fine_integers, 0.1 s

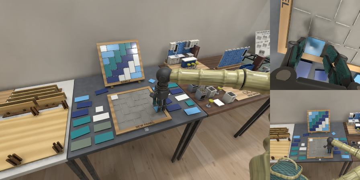R 644 -286 47, 0 0 -100, 99 11 0, 56. Base. Camera 134 -19 624, 76 -16 -63, -21 -98 0
64376,-28601,4719,-20951,-23409,-18,5640,0,0,0

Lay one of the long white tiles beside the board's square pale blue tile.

66378,-29893,5983,-20845,-23496,-23,5640,0,0,1
